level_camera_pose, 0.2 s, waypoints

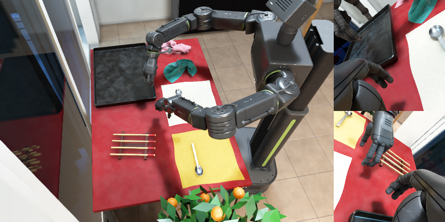R -63 1018 945, 0 100 0, -26 0 -97, 58, tips 13 5 105, 20 75 105, 5 75 105, -8 34 56, -18 33 50. L 0 1079 788, 0 100 0, 52 0 -85, 58, tips 12 -4 105, 20 -75 106, 5 -75 105, -8 -34 56, -18 -33 50. Base. Camera 1161, 1 81 59, 100 -1 0
R484755486500600500474500403058t500500500i500500500m500500500r500500500l500500500 L500770447500600500552500415058t500500500i500500500m500500500r500500500l500500500 B500500500

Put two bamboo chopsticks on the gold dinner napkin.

R485757488500600500475500403057r500499500l501500500 L496770445500600500535500406058
